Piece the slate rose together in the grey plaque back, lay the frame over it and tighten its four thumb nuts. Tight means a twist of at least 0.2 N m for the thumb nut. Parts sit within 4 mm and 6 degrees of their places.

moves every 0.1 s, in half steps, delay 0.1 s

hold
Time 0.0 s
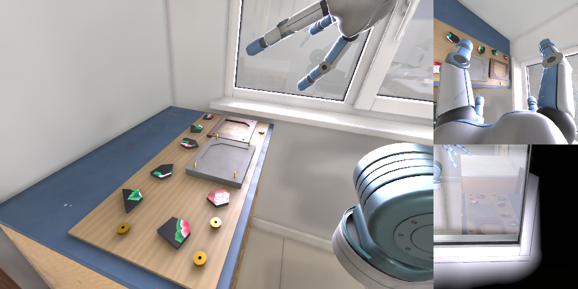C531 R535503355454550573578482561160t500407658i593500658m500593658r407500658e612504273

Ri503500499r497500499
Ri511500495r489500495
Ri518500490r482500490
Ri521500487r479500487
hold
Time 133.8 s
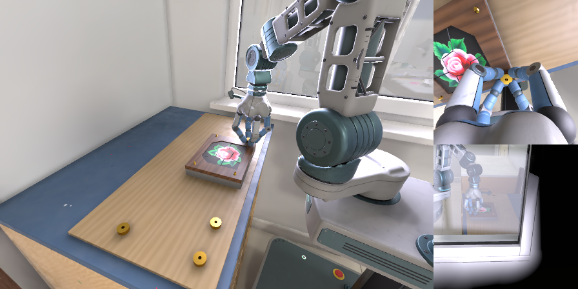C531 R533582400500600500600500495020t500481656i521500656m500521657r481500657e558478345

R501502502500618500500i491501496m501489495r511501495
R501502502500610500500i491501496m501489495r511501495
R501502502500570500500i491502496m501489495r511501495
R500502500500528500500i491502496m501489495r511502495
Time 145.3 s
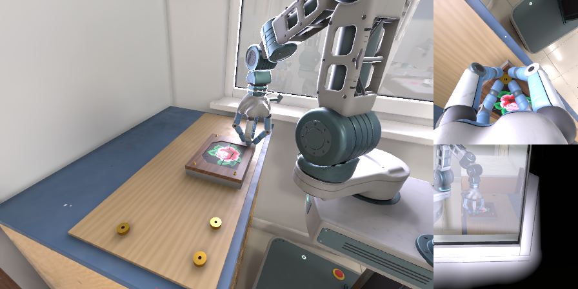C531 R533583401500600500446500416021t500480656i520500658m500520656r480500657e558478345

R500498500500622500500m500491496r511500495
R500498500498620501500
R500498500498620501500t500505498
R500498500500622500500
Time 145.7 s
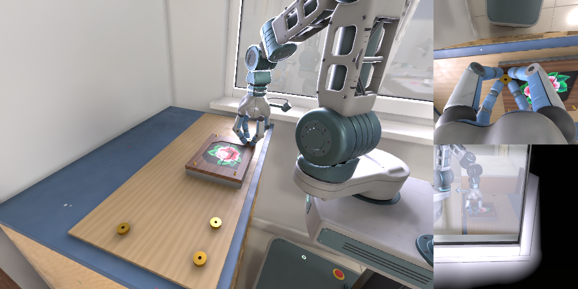C531 R533583401500600500401500489021t500480656i519500657m500520656r480500657e558478346

R500498500500622500500
R500500500500620500500
R500500500498620501500
R500498500500620500500
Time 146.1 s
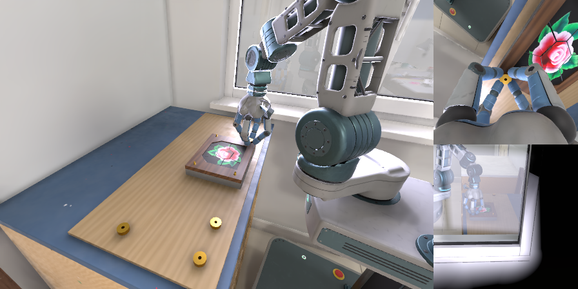C531 R533583401500600500428500570021t500480656i519500657m500520656r480500657e558478346

R500498500500620500500
R500498500500620500500
R500500500500622500500
R500500500500622500500
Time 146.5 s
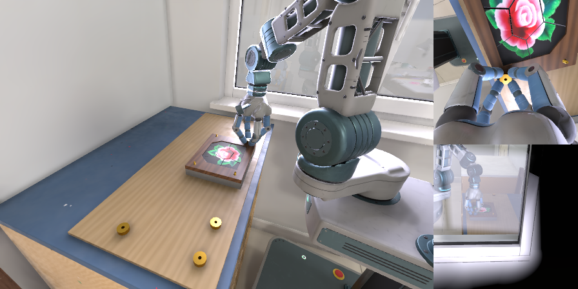C531 R533583401500600500508500600021t500480656i519500657m500520656r480500657e557478346

R500498500501620502500
R500498500501620502500
R499500498500620500500
R500500500500620500500
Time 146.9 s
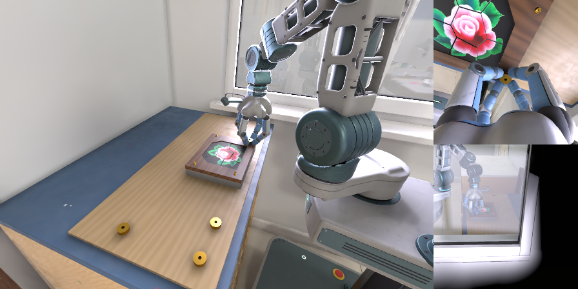C531 R533583401500600500583500556021t500480656i519500657m500520656r480500657e558478346

R500498500500622500500
R500498500500622500500
R500500500500620500500
R500500500500620500500
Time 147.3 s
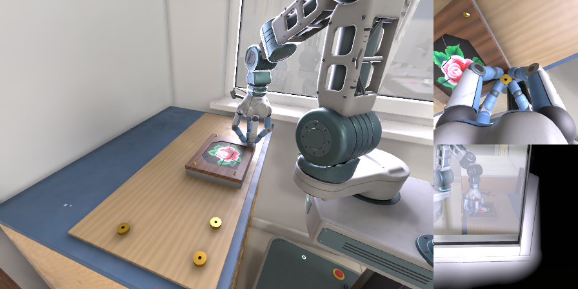C531 R533583401500600500596500472021t500480656i519500657m500520656r480500657e557478346

R500500500500612500500
R500498500500572500500
R500498500500528500500
hold
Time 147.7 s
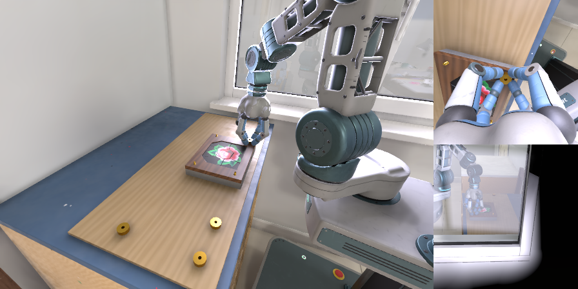C531 R533583401500600500561500421021t500480656i519500657m500520656r480500657e558478346

Rt500502499i492499497m499495498r507499497
Ri492499497r507499497
Ri492499497r508499497
Rt500502499i496500498m500497499r504500498
R500498500500498500500t500501500i500500499m500499500r500500499
R500498500500470500500t500498500i502500500m500502500r498500500
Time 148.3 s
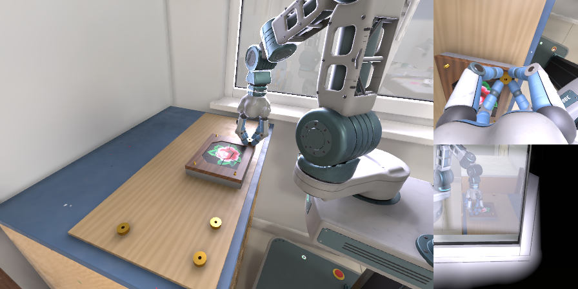C531 R533583401500600500559500420022t500480656i520500658m500520657r480500657e558478346

R500498500500424500500t500497500i502500500m500503500r498500500
R500498500500392500500r498500500
R500500500500382500500t500499500
R500500500501380502500i503500500r498500500
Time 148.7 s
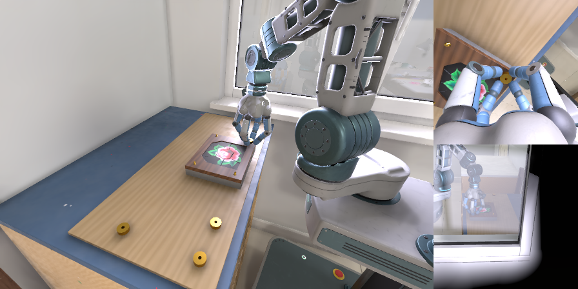C531 R533582401500600500594500465027t500477656i522500658m500523657r478500657e558478346

R500500500501378502500t500499500m500501500r498500500e499504494
R500500500500378500500t500499501
R501500497500380500500t500498501m500502501
R499500503500380500500r499500501
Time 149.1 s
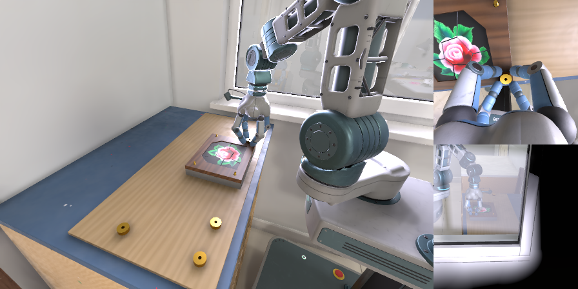C531 R533582400500600500591500541029t500476656i525500658m500524657r476500657e558478345

R501500502500380500500
R502500499500380500500
R500500500500380500500
R500500500500380500500
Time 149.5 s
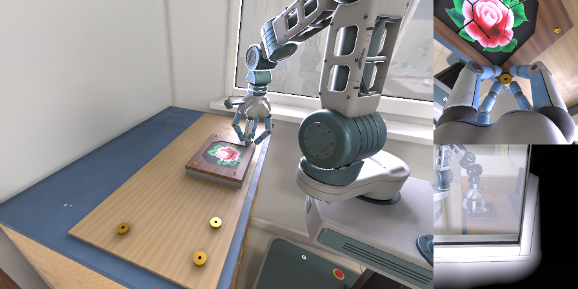C531 R533582401500600500516500599031t500475657i525500658m500525658r475500658e558478345

R500500500500380500500
R500500500500378500500
R500500500500378500500
R500500500500380500500
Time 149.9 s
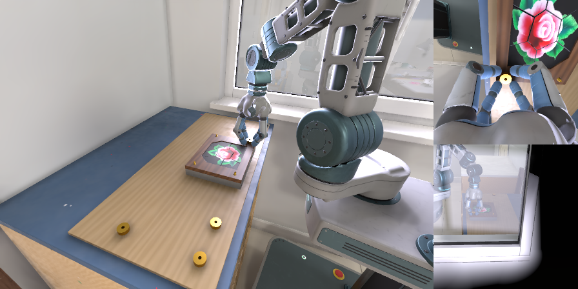C531 R533582401500600499442500582031t500475657i525500658m500525658r475500658e558478345

R500500500500380500500
R500500500502380499500
R501498502502380499500
R500498500500380500500
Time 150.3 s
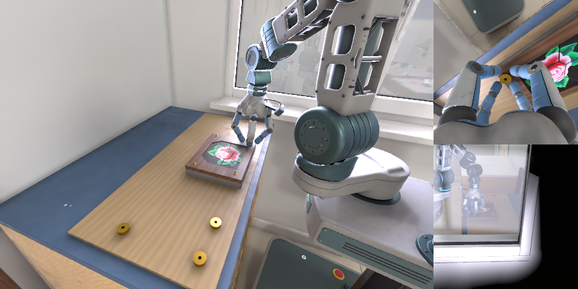C531 R533582401500600500400500496031t500475657i525500658m500525658r475500658e558478345

R500500500500380500500e498504496
R500500500500378500500
R501500497500378500500
R499500503500380500500
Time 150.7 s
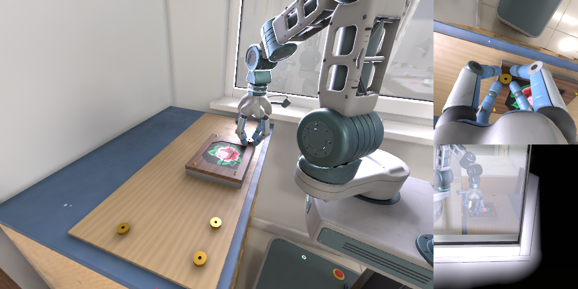C531 R533582400500600500440500420031t500475657i525500658m500525658r475500658e558478345

R499500503500380500500
R501500497502406499500
R502500499500452500500
R500500500
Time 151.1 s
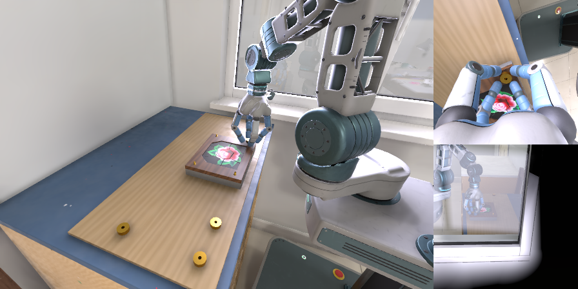C531 R533582400500600500510500401031t500475657i525500658m500525658r475500658e558478346

hold
hold
R500500500501504502500t500504501i494500500m500495500r506500500
hold
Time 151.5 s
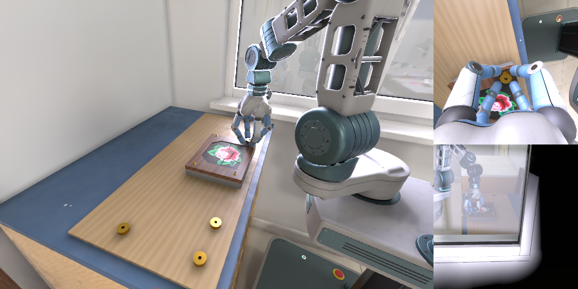C531 R533582401500600499512499401031t500475657i525500658m500525658r475500658e558478346

R500500500500504500500t500505500i494500500m500494500r506500500
R500500500500512500500t500503498i496500498m500496498r504500498
R500502500500552500500t500505497i492500496m500493496r508500496
R500502500500594500500i491500495m500492496
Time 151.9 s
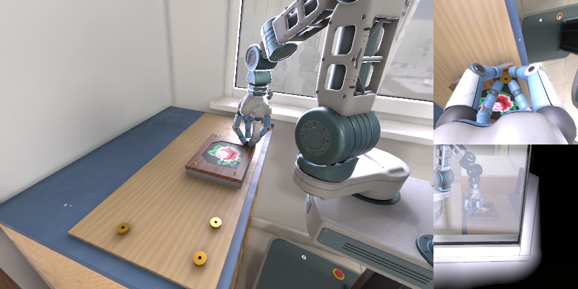C531 R533583401499600500502500400022t500479657i521500658m500520657r480500658e558478346

R500500500499616498500t500505498r509500496
R500498500499620498500i490500495m500491496r510500495
R500500500500620500500t500506497i489500495m500490495r511500494
R500500500500620500500t500507497
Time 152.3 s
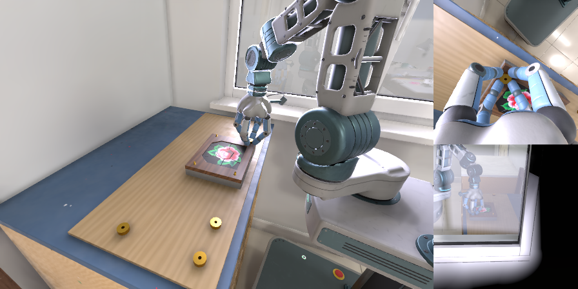C531 R533583401500600500428500431021t500480657i520500657m500519657r481500657e558478346

R500498500500622500500
R500498500500622500500
R500498500500620500500
R500500500498620501500
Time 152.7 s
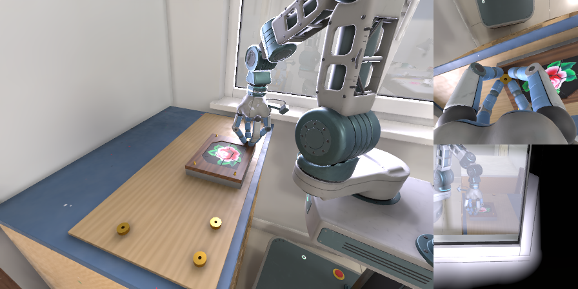C531 R533583401500600500401500512020t500480657i520500657m500519657r481500657e558478346

R500500500498620501500
R500498500500620500500
R500498500500620500500
R500500500500622500500
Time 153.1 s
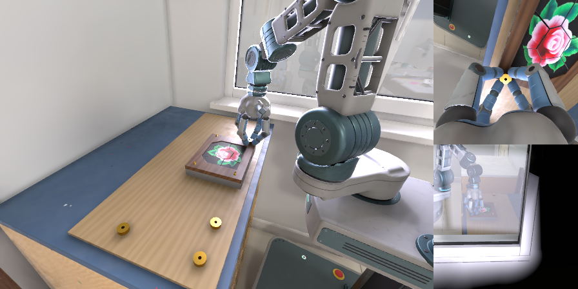C531 R533583401500600500446500584020t500480657i520500657m500519656r481500657e558478346

R500500500500622500500
R499498498500620500500
R500498500500620500500
R500500500500620500500
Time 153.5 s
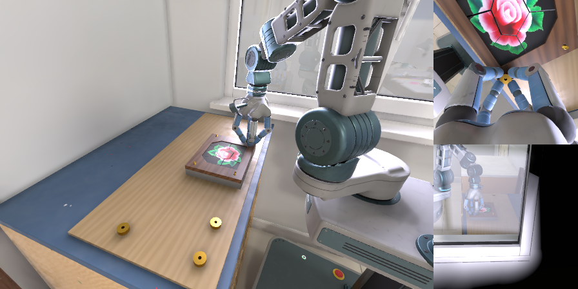C531 R533583401500600500531500595020t500480657i520500657m500519657r481500657e557478346

R500500500501620502500
R500498500501620502500
R500498500500622500500
R498500501500622500500
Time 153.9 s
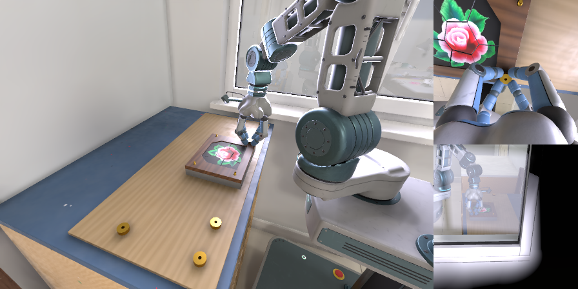C531 R533583401500600500593500536020t500480657i520500657m500519657r481500657e558478346

R498500501500620500500
R500498500500620500500
R500500500500620500500
R500500500500612500500
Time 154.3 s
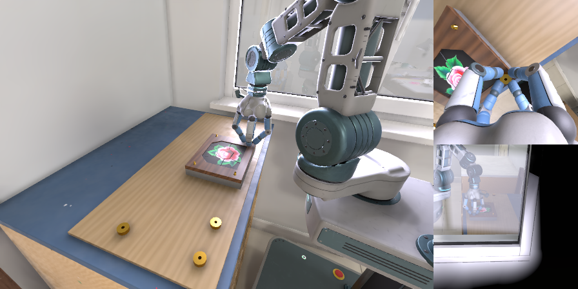C531 R533583401500600500587500451020t500480657i520500657m500519657r481500657e558478346

R500498500500572500500
R500500500500528500500
Rt500504498i490500495m500491496r509500496
Rt500503499i492500496m500493497r507500497
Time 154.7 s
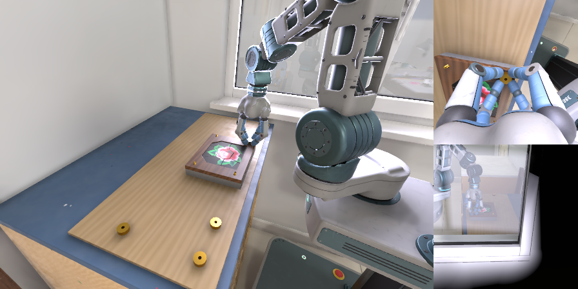C531 R533583401500600500558500419021t500480657i520500657m500519657r481500657e558478346

Ri494500497m500495498r506500498
R500498500500498500500t500501499i498500499m500498499r502500499
R498498501500488500500t500499500i501500500m500501500r499500500
R498498501500448500500t500497500i503500500m500503500r497500500
R501498502500408500500m500503500
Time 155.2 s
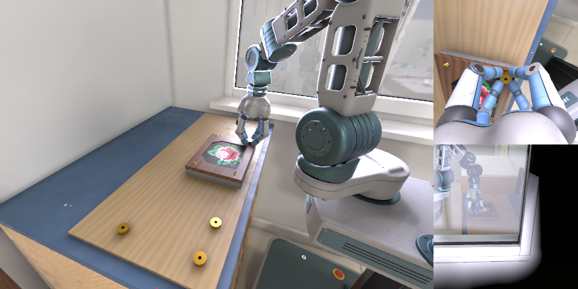C531 R533583401500600500571500429024t500478657i522500657m500522657r479500657e558478346

R501498502500386500500
R500498500500382500500i501500500e498506496
R500500500500380500500t500499500i502500500m500501500r498500500
R501500497500380500500m500501500
